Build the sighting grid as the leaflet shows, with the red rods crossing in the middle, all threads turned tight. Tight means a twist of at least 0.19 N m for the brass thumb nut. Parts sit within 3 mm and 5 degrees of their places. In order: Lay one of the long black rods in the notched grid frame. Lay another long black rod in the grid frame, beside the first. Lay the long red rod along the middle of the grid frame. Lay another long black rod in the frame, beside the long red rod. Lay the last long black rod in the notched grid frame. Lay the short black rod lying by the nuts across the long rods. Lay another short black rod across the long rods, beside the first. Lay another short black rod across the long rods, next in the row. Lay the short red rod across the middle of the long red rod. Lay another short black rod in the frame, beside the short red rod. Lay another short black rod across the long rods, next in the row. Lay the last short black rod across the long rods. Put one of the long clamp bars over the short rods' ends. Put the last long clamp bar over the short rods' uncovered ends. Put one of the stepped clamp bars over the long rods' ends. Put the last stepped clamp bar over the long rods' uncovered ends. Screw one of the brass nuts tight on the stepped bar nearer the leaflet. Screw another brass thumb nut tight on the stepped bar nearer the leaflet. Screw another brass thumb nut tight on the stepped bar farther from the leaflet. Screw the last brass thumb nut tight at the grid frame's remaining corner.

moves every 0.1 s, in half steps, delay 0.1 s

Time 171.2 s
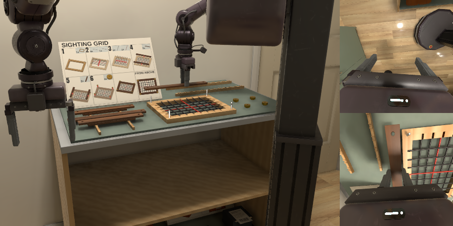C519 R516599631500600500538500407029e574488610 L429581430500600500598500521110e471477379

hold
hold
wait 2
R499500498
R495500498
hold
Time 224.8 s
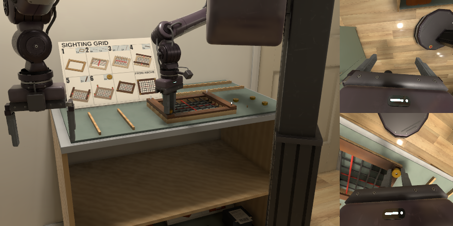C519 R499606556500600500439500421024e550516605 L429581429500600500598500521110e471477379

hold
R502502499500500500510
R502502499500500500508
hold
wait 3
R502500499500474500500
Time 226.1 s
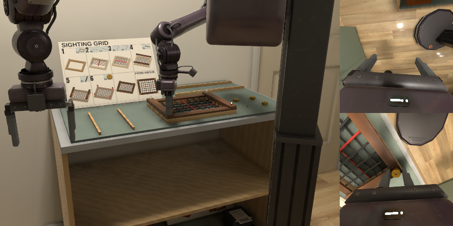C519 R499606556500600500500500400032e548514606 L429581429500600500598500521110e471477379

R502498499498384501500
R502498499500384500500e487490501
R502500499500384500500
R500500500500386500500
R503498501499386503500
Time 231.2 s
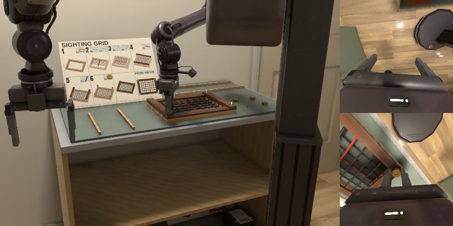C519 R499606556500600500464500407024e549515606 L429581430500600500598500521110e471477379

R502498499500544500500
hold
hold
R502498499500500500510
R502498499500500500508
hold
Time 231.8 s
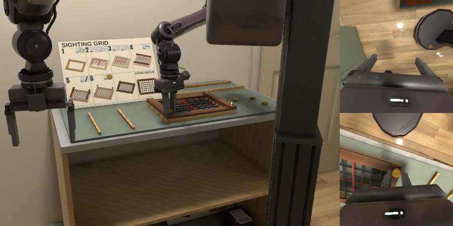C519 R499606556500600500429500429024e549515606 L429581430500600500598500521110e471477379

hold
hold
hold
R503500501500492500500
R503500501500450500500
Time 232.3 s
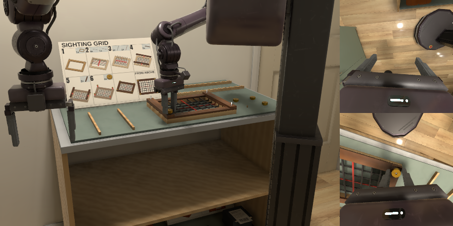C519 R499606556500600500430500429032e549515606 L429581429500600500598500521110e471477379

R503500501500406500500
R500500500500386500500
R500498500500384500500
R502498499500384500500
R503498501500382500500
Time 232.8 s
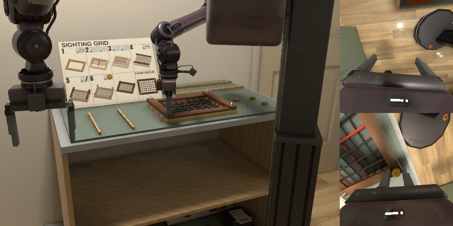C519 R499606556500600500513500401032e548514606 L429581430500600500598500521110e471477379

R503500501498382501500e490488502
R502500499498382501500
R502498499501382502500
R503498501501382502500
R503500501500384500500
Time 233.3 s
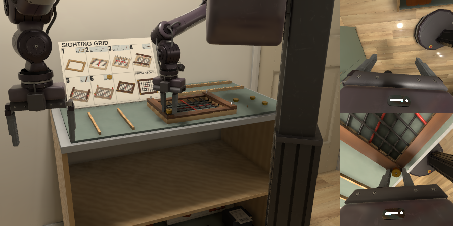C519 R499606556500600500595500468032e547512607 L429581430500600500598500521110e471477379

R503500501500384500500
R500498500498382501500
R502498499498382501500e490488502
R502500499500384500500
R502500499500384500500
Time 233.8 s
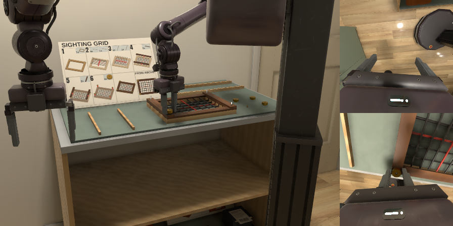C519 R499606556500600500571500570032e545510607 L429581430500600500598500521110e471477379

R503500501498382501500
R503498501498382501500
R502498499499384503500
R502498499499382503500
R503500501500382500500e487488501
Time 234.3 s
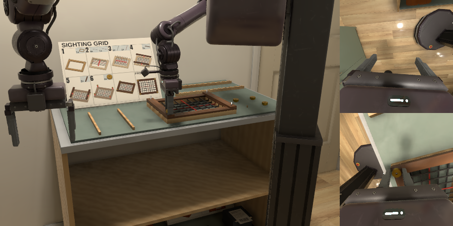C519 R499606556500600499469501595032e544508607 L429581430500600500598500521110e471477379

R500500500500384500500
R500500500500384500500
R502498499498382501500
R504498498498382501500
R504498500500392500468
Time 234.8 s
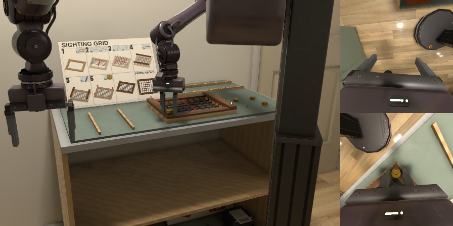C519 R498606556501600499401501514032e542506608 L429581429500600500598500521110e471476379

R503500501500432500500
R500500500500476500500
hold
hold
hold
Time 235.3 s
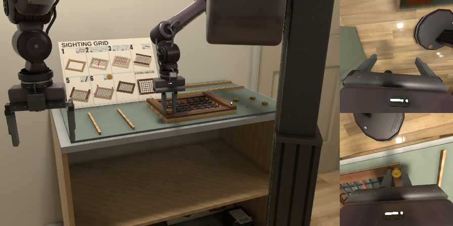C519 R499606556501600500404501473025e541505608 L429581430500600500598500521110e471476379

R502498499501508502500
R502498499501548502500
R502498499500594500500e500502500
R502498499500614500500
R502498499500616500500
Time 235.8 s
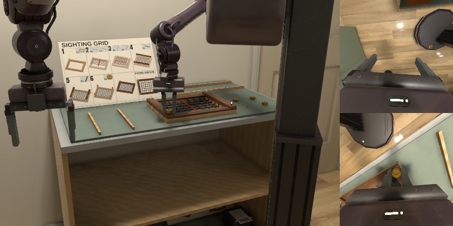C519 R499606556501600500402501520024e541506608 L429581430500600500598500521110e471476379

R502498499500616500500
R502498499500618500500
R502498499500618500500
R502498499500616500500
R502498499502616499500e497506499
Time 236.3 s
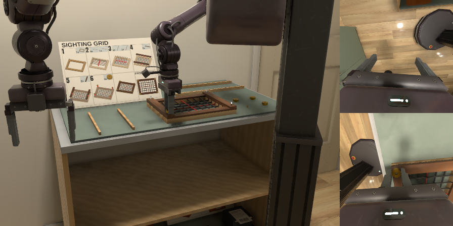C519 R499606556500600499474501597024e544508607 L429581430500600500598500521110e471476379

R502498499502618499500
R502498499500618500500
R502498499500618500500
R502498499500618500500
R502498499500616500500
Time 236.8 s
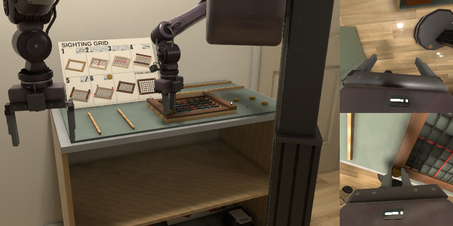C519 R499606556500600500575500566024e545510607 L429581430500600500598500521110e471477379

R502498499501616497500e496508497
R502498499501618497500
R502498499500618500500
R502498499500618500500
R502498499500618500500e499504498
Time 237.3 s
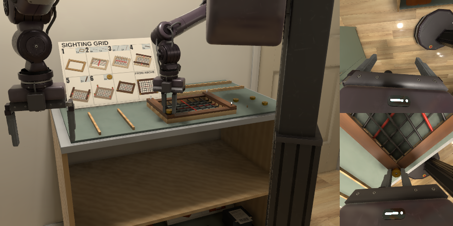C519 R499606556500600500593500463024e547512607 L429581430500600500598500521110e471477379

R502498499500616500500
R502498499502616499500
R502498499501618497500
R502498499500618500500
R502498499500618500500
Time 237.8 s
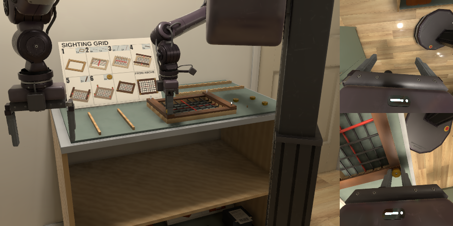C519 R499606556501600500508500400024e548514606 L429581430500600500598500521110e471477379

R502498499500618500500
R502498499500610500500e499504498
R502498499500568500500
hold
R502498499500504500500
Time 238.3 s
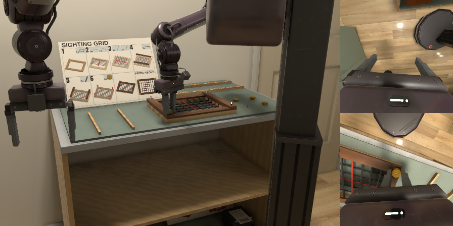C519 R499606556500600499430500428024e549516606 L429581430500600500598500521110e471477379

hold
hold
R502498499500498500510
R502498499500498500508
R502498499500500500500
hold
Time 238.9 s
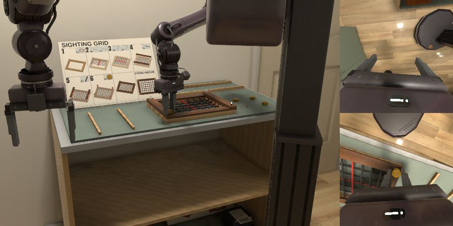C519 R499606556500600499430500428024e549516606 L429581430500600500598500521110e471477379

hold
hold
R503500501500492500500
R503500501500450500500
R503500501500408500500
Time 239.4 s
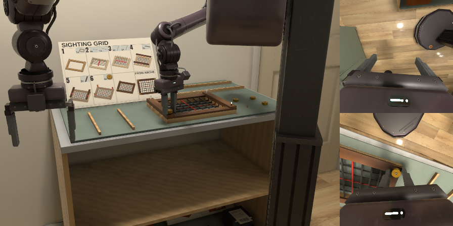C519 R499606556500600499432500427032e549516606 L429581429500600500598500521110e471477379

R502500499500388500500
R502498499500384500500
R503498501498382501500
R503500501498382501500e493488503
R503500501501382502500
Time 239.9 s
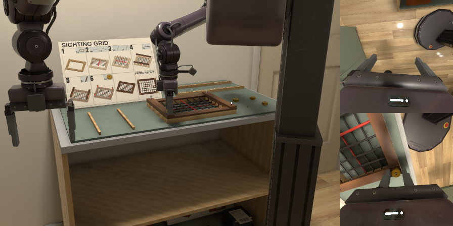C519 R499606556501600499525499403032e548514606 L429581429500600500598500521110e471477379

R500498500501382502500
R502498499500384500500
R502500499500384500500
R502500499498384501500
R503498501498382501500e490488502
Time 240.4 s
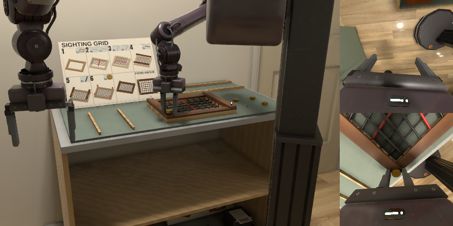C519 R499606556500600500598500479032e546512606 L429581429500600500598500521110e471477379

R503498501500382500500
R500498500501382502500
R502500499498384501500
R503500501498384501500
R503498501500382500500
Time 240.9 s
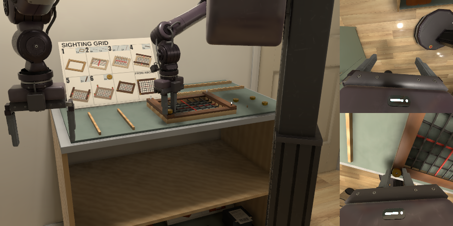C519 R499606556501600500562500578032e545510607 L429581430500600500598500521110e471477379

R502498499500382500500
R502500499498384501500e490488502
R502500499498384501500
R503498501501382502500
R502498499499382503500
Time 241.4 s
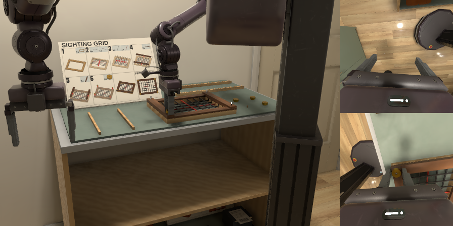C519 R499606556501600500458501591032e543508608 L429581429500600500598500521110e471477379

R503500501498384501500
R503500501500384500500
R500498500500382500500e485488501
R502498499500390500468
R502500499500432500500
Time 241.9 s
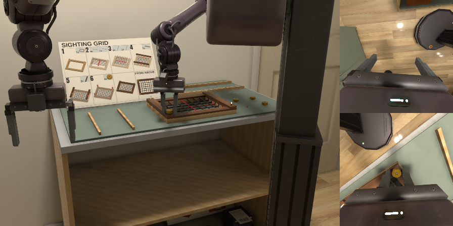C519 R499606556500600500400500503032e541505608 L429581430500600500598500521110e471477379

R502500499500476500500
hold
hold
hold
R503498501500508500500
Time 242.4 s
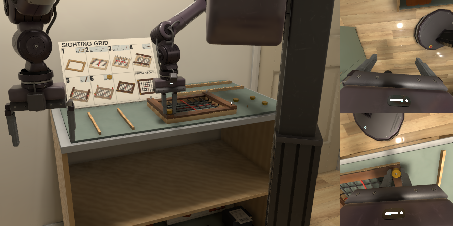C519 R499606556501600500404501473024e541505608 L429581429500600500598500521110e471477379

R503498501500550500500
R503498501500594500500
R503498501500614500500
R503498501500616500500
R503498501500616500500
